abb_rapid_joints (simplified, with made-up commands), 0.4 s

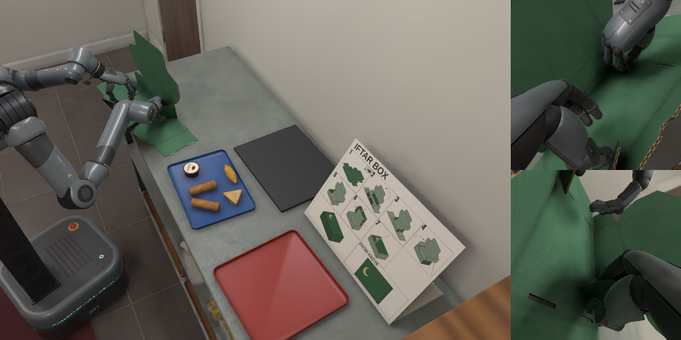R joints 0 30 -17 119 37 -51 -42, 562 -177 19, 51 -5 -86, 45 87 21, 0, tips 19 44 119, 25 59 124, 6 58 123, -13 56 121. L joints 25 25 -48 120 15 -82 37, 495 -11 58, 1 -1 -100, -89 46 -1, 42, tips 17 -18 123, 26 -77 125, 6 -77 125, -15 -77 121. Torso joints 634. Base. Camera -158 -1345 1128, 50 47 -73, 69 -73 0
T_ROB_R: MoveAbsJ [0.2,30.3,-16.8,118.7,37.2,-50.9,-42.1], v10, fine, tool0;
T_ROB_R: g_MoveTo 0.0;
T_ROB_R: Set_thumb [19.2,44.3,119.5];
T_ROB_R: Set_index [24.6,58.6,123.8];
T_ROB_R: Set_middle [5.6,58.1,123.2];
T_ROB_R: Set_ring [-13.4,56.5,120.8];
T_ROB_L: MoveAbsJ [24.9,25.1,-47.7,119.7,15.4,-81.9,36.7], v10, fine, tool0;
T_ROB_L: g_MoveTo 42.2;
T_ROB_L: Set_thumb [17.4,-18.1,123.4];
T_ROB_L: Set_index [26.2,-76.7,125.0];
T_ROB_L: Set_middle [5.6,-76.9,124.7];
T_ROB_L: Set_ring [-15.3,-77.0,121.3];
Set_torso [634.0];
Set_base [0.0,0.0,0.0];

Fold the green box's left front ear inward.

T_ROB_R: MoveAbsJ [0.3,30.2,-17.5,116.9,37.3,-50.9,-42.5], v30, fine, tool0;
T_ROB_R: Set_thumb [18.5,49.8,117.4];
T_ROB_R: Set_index [23.6,50.5,121.2];
T_ROB_R: Set_middle [5.6,55.8,122.1];
T_ROB_R: Set_ring [-13.5,53.9,119.8];
T_ROB_L: MoveAbsJ [25.5,24.6,-47.7,118.6,15.5,-82.1,36.9], v20, fine, tool0;
T_ROB_L: g_MoveTo 44.2;
T_ROB_L: Set_thumb [17.3,-15.8,124.0];
T_ROB_L: Set_index [26.4,-76.7,125.0];
T_ROB_L: Set_middle [5.6,-76.5,124.1];
T_ROB_L: Set_ring [-15.6,-77.0,121.3];
